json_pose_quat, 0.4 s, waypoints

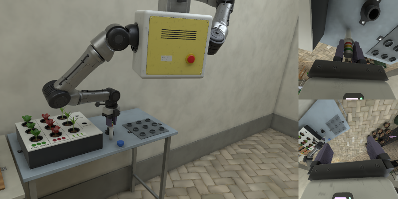R 545 -248 704, 0 0 -100, 0 -100 0, 94. L 242 222 111, 0 0 -100, 57 -82 0, 24. Base. Camera -1007 407 706, 90 -29 -33, -29 -96 7
{"right": {"position": [0.545, -0.248, 0.704], "rotation": [0.000, 1.000, 0.000, 0.000], "gripper": 0.094}, "left": {"position": [0.242, 0.222, 0.111], "rotation": [0.001, -0.954, -0.301, 0.000], "gripper": 0.024}, "base": [0.000, 0.000, 0.000]}

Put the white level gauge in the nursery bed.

{"left": {"position": [0.242, 0.223, 0.122], "rotation": [0.000, -0.954, -0.301, -0.001], "gripper": 0.016}}
